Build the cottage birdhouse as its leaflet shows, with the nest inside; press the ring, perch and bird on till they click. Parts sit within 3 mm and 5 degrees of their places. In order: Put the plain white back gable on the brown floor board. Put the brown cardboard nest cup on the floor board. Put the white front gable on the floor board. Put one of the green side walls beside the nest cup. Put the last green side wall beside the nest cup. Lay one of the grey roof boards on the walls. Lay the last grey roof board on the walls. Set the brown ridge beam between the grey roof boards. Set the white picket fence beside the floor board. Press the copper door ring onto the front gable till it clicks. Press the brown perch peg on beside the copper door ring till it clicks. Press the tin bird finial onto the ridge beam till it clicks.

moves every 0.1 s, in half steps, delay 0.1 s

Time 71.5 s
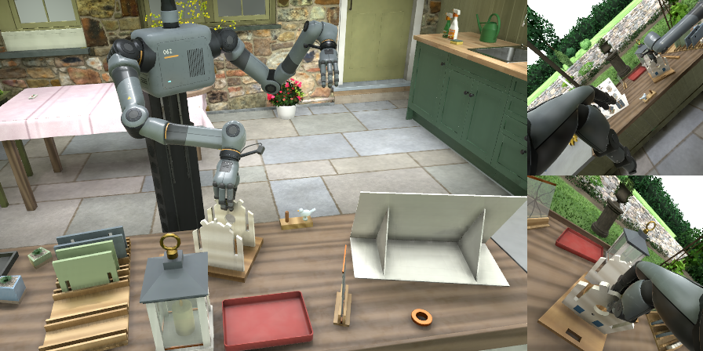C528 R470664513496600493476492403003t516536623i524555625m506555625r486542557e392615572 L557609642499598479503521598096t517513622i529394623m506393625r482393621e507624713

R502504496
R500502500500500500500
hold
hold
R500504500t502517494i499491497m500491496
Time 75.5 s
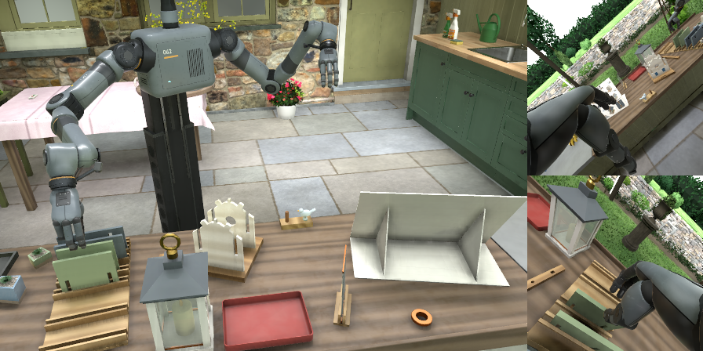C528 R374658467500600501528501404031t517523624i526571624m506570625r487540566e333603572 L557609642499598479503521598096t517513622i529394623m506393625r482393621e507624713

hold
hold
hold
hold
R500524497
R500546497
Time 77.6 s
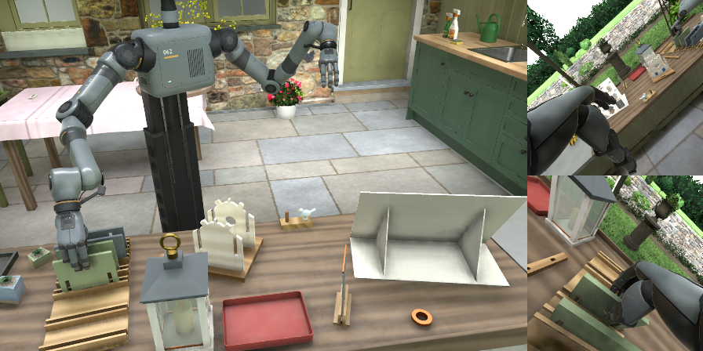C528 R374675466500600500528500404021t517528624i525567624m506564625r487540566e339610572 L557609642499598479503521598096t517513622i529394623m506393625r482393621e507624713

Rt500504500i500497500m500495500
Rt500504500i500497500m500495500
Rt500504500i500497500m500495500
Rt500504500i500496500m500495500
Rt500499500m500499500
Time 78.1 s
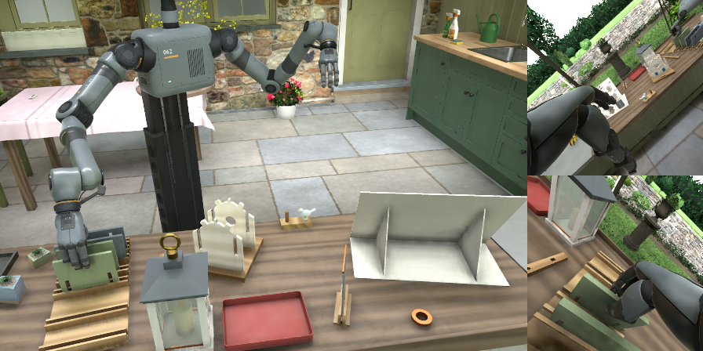C528 R374675466500600500528500404010t517533624i525562624m506557625r487540566e339610572 L557609642499598479503521598096t517513622i529394623m506393625r482393621e507624713

Ri500496500
Ri500496500
Ri500496500
Ri500496500
Ri500496500
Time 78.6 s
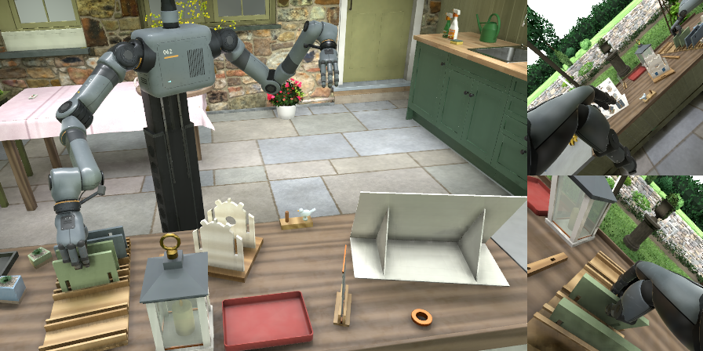C528 R374675466500600500528500404008t517532624i524557624m506556625r487540566e339610572 L557609642499598479503521598096t517513622i529394623m506393625r482393621e507624713

Rt500501500
Rt501513496i500496498m500493497r500500499
Rt503526490i499490495m500488493r500500497
Rt504534485i499485493m500485492
R500496500t504531486r500500497
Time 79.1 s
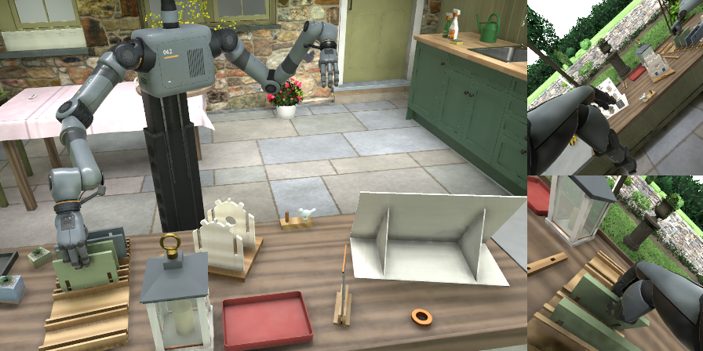C528 R374675466500600500528500404004t517535623i524555624m506554624r487540564e339610572 L557609642499598479503521598096t517513622i529394623m506393625r482393621e507624713

R500480500m500485492r500500497e490486498
R500464500i499484493r500500497
R501452501r500500497
R504444504
R524428508500492500500r500501497
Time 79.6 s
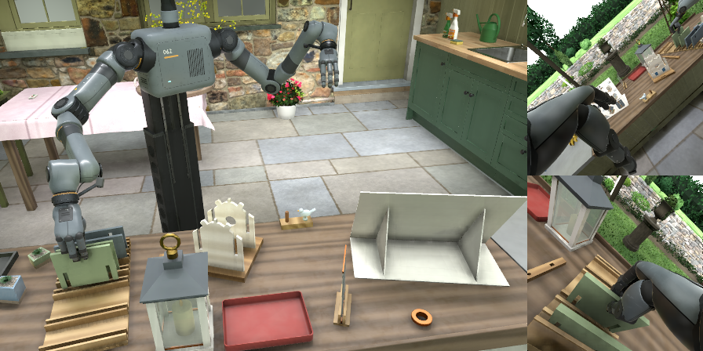C528 R374667466500600500528500404003t517536623i524555624m506554624r487540560e336606572 L557609642499598479503521598096t517513622i529394623m506393625r482393621e507624713

R549422515500484500500
R575430523500474500500
R594444531501466501500r500501499
R603458536501464501500
R606466538500462500500
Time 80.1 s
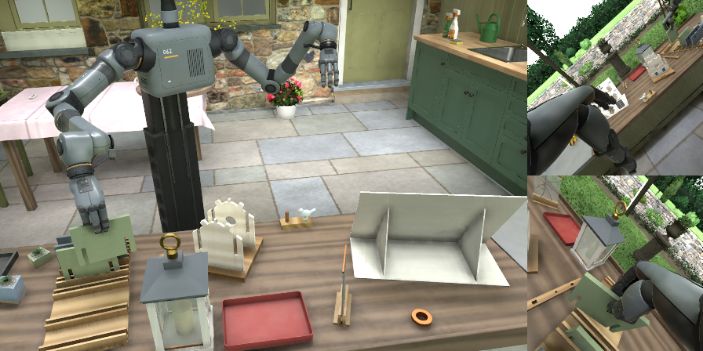C528 R392649472499600500548500412003t517536623i524555624m506554624r487542557e334601571 L557609642499598479503521598096t517513622i529394623m506393625r482393621e507624713

R607472543500460500500
R606474544503462500500
R604476548503462500500
R605478550500460500500
R603482552500458500500e538496482
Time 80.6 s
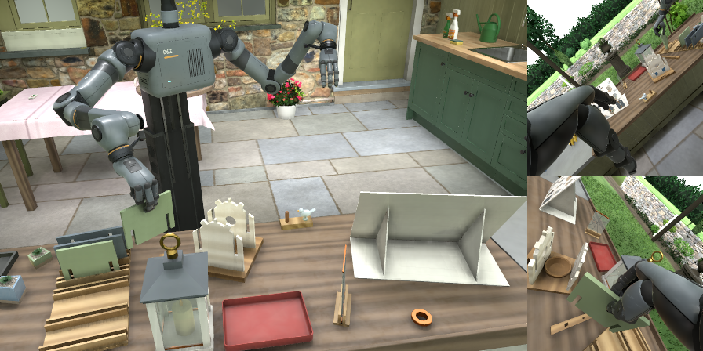C528 R421642485499600500577501436003t517536623i524555624m506554624r487542557e342601566 L557609642499598479503521598096t517513622i529394623m506393625r482393621e507624713

R601480557500458500500
R594482555500462500500
R586486552500464500500
R565488541500472500500
R544492530501480501500
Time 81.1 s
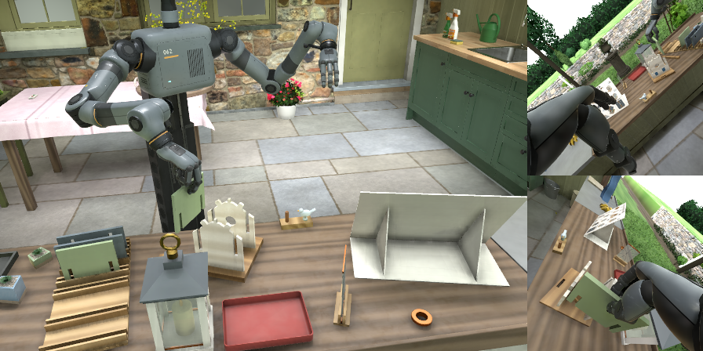C528 R446638499498600498595501468003t517536623i524555624m506554624r487542557e354601562 L557609642499598479503521598096t517513622i529394623m506393625r482393621e507624713

R522496515
R506498503501498499500
hold
hold
hold
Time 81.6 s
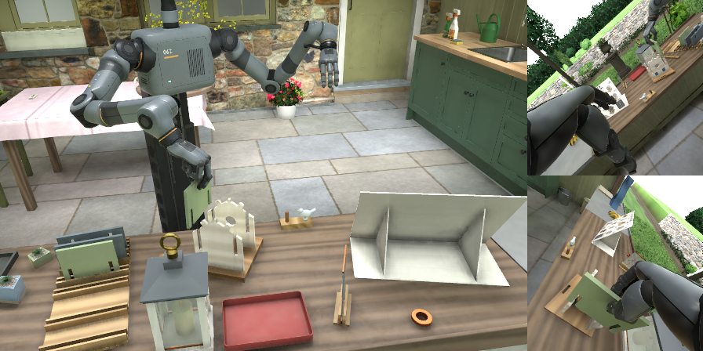C528 R450637502498600499597501474003t517536623i524555624m506554624r487542557e358601561 L557609642499598479503521598096t517513622i529394623m506393625r482393621e507624713

hold
R507510502500498497500
R513522502500496494500
R511532500500496494500
R507536499500496494500
R506542500
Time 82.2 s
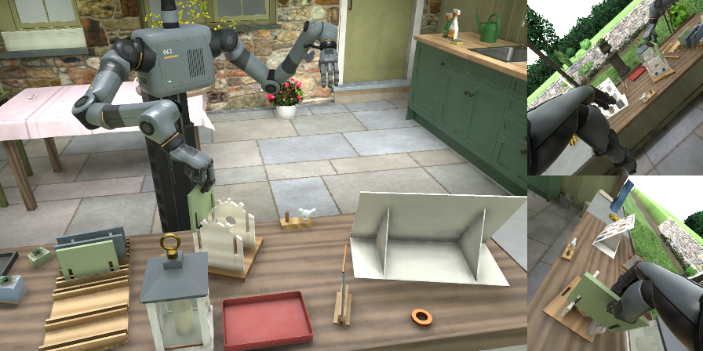C528 R452641502501600499597498476003t517536623i524555624m506554624r487542557e359603562 L557609642499598479503521598096t517513622i529394623m506393625r482393621e507624713

R501544501
R500536500
R501524501
R503516500
R504514499
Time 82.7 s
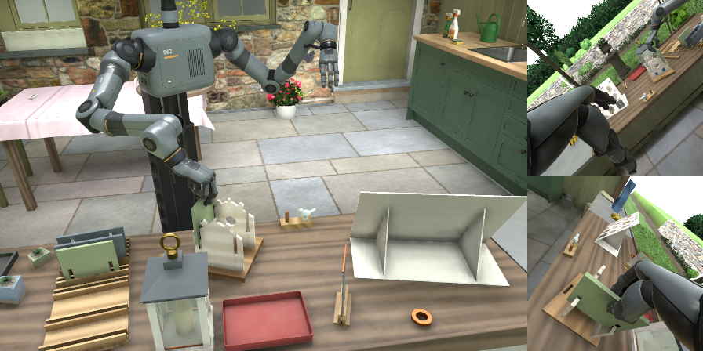C528 R453652502503600500597497477003t517536623i524555624m506554624r487542557e360607564 L557609642499598479503521598096t517513622i529394623m506393625r482393621e507624713

R509512498
R509512498
R504516499t505529487i499483492r500501499
R501516501
R499510501
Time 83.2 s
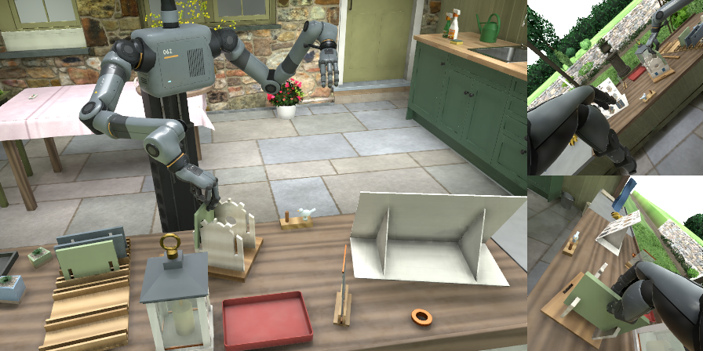C528 R455656502503600500597497477003t517536623i524555624m506555625r486542557e362608564 L557609642499598479503521598096t517513622i529394623m506393625r482393621e507624713

R500510500
hold
hold
R501520501
R499540501
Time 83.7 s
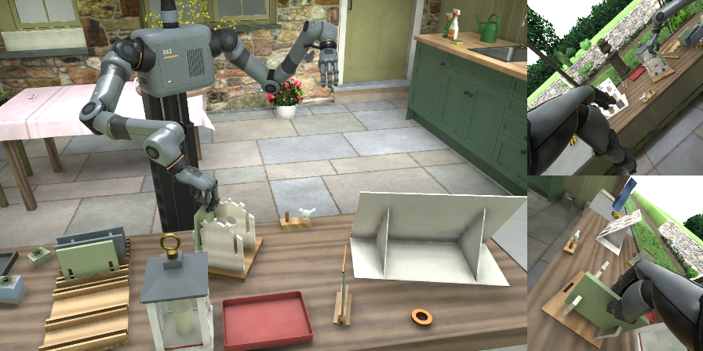C528 R454657502503600499597497477003t517536623i524555624m506554624r486543556e362608564 L557608642499598479503521598096t517513622i529394623m506393625r482393621e507624713

R497566503
R501566499500500500500
R501552499
R501534501
R500516503
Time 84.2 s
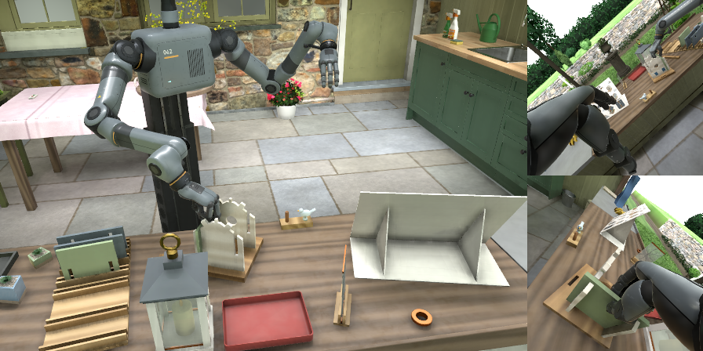C528 R454671502503600500597497477003t517535623i524555624m506554624r486543556e364613566 L557609641499598479503521598096t517513622i529394623m506393625r482393621e507624713

hold
hold
hold
Rt502516495i499491497m500492496
Rt500501500i500500501m500499500
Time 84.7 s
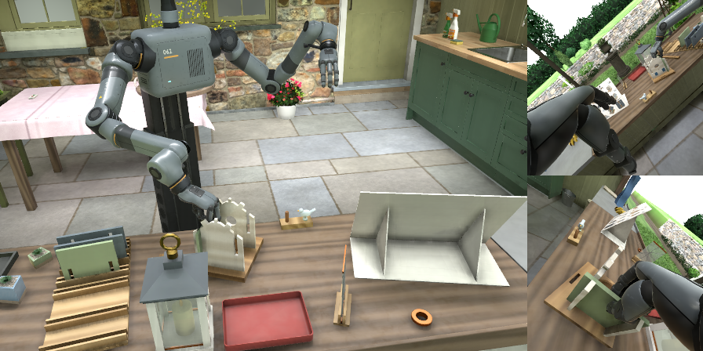C528 R454672502503600499597497477004t517534623i524555624m506554624r486543556e365613567 L557609642499598479503521598096t517513622i529394623m506393625r482393621e507624713

Rt500499500i500501500m500501500
Rt500499500i500502500m500502500
Rt500499499i500502499m500502499
Rt500499500i500503500m500503500
Rt500494500i501507500m500509500r500499504
Rt500494500i501507500r500497506
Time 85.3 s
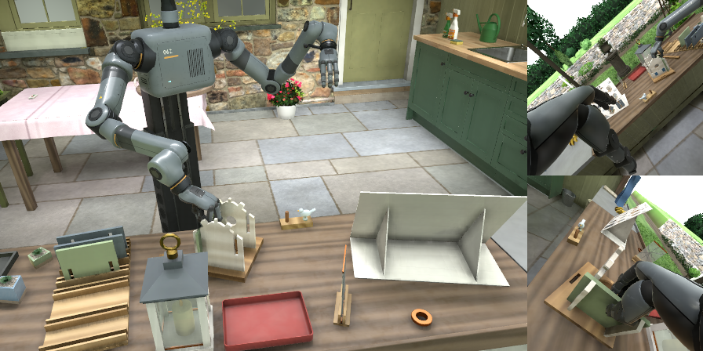C528 R454673502503600499597497477011t517531623i525558624m506558624r486543556e365613567 L557609642499598479503521598096t517513622i529394623m506393625r482393621e507624713

Rt500496500r500498507
Rt500501500r500499506
R500488500t500499500i500504500m500504500r500500504
R500470500r500500503
R499452499
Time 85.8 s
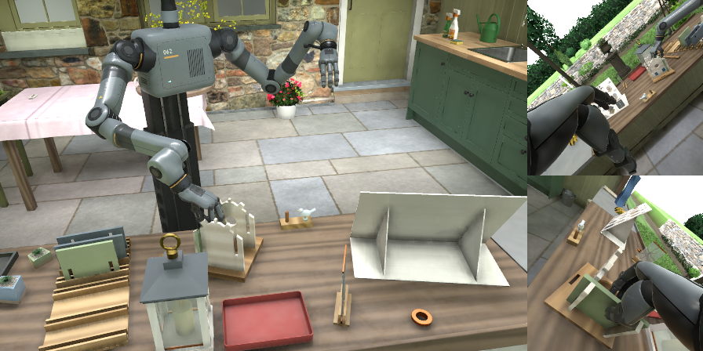C528 R454671502503600499597497477023t517527623i525566624m506567624r487540565e365613567 L557609642499598479503521598096t517513622i529394623m506393625r482393621e507624713

R499438499
R481442503499506501500t500498500i500502500m500502500
R450458511498516504500
R419482518495526507500e410492520
R396500522491534508500
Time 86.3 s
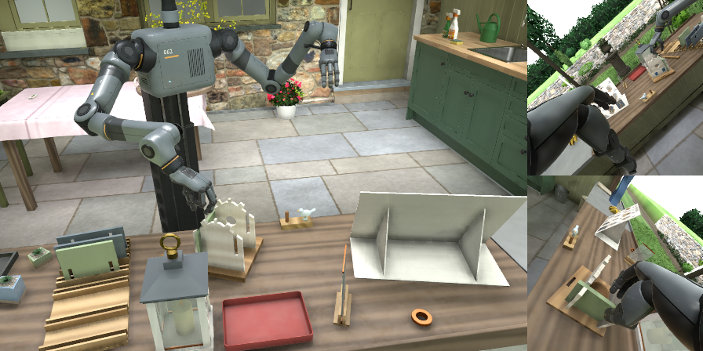C528 R447658504501600497595499469029t517524623i526569624m506570624r487540567e356610566 L557609642499598479503521598096t517513622i529394623m506393625r482393621e507624713

R383512520491538508500
R381514512493540510500
R381512498493542510500
R385510484493542510500
R385506470491542511500
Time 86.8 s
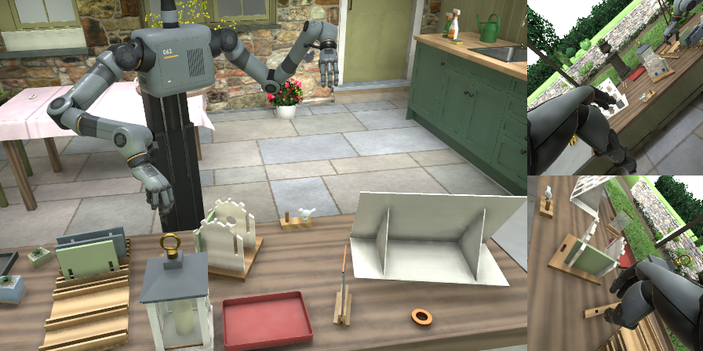C528 R415660505490599491577502436029t517524623i526570624m506570624r487540567e330608577 L557609642499598479503521598096t517513622i529394623m506393625r482393621e507624713

R387504457491540511500
R392502444491540511500
R397498435491540511500
R405496429493536510500
R415494428493534510500
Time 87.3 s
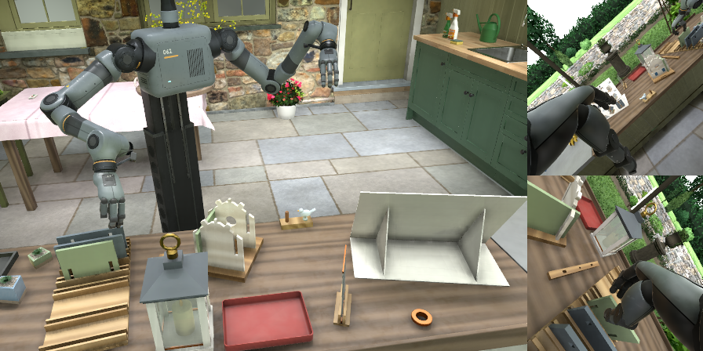C528 R385660491478597489547501412029t517524623i526570624m506570624r487540567e322606583 L557609642499598479503521598096t517513622i529394623m506393625r482393621e507624713

R429492438494530508500
R447492454495522507500
R469496472497512506500
hold
R499500499
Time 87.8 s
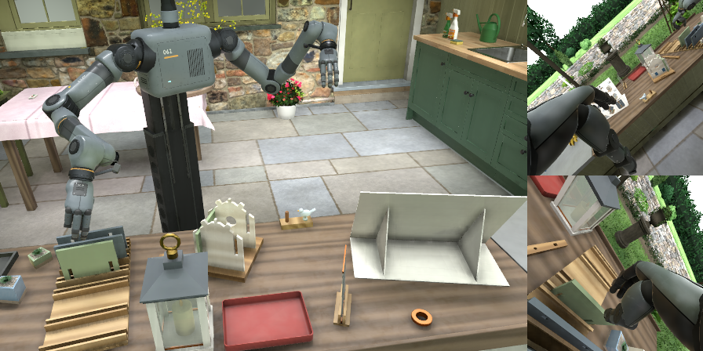C528 R370659478470595491529500404029t517524623i526570624m506570624r487540567e326606579 L557609642499598479503521598096t517513622i529394623m506393625r482393621e507624713

hold
hold
hold
R500524500
R500548500501502499500
R500560500
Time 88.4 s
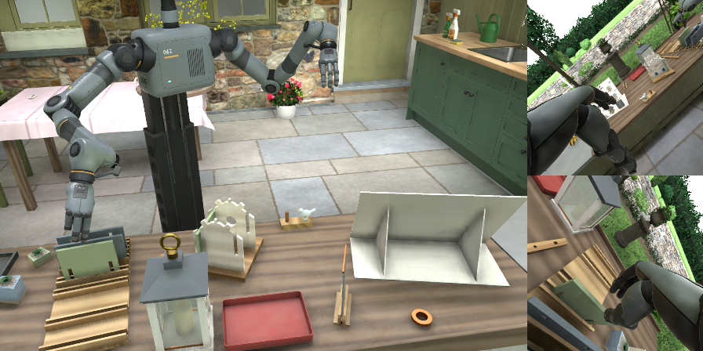C528 R370663478470595491529500404029t517524623i526570624m506570624r487540567e327607579 L557609642499598479503521598096t517513622i529394623m506393625r482393621e507624713

R501556499
R500548500
R500536503
R500520503
hold
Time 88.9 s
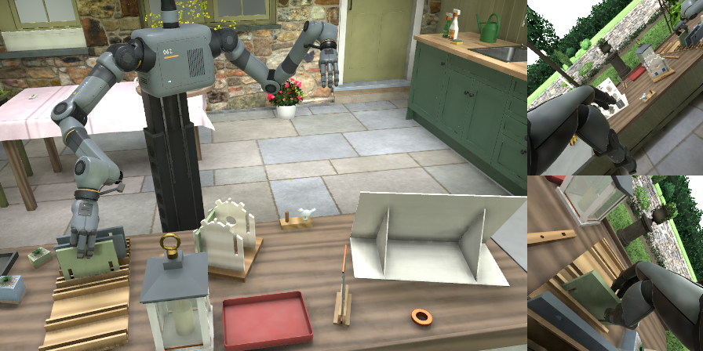C528 R371675478471595492528501404029t517524623i526570624m506570624r487540567e331612580 L557609642499598479503521598096t517513622i529394623m506393625r482393621e507624713

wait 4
R497498500
hold
hold
hold
Rt500505500i500496500m500496500
hold
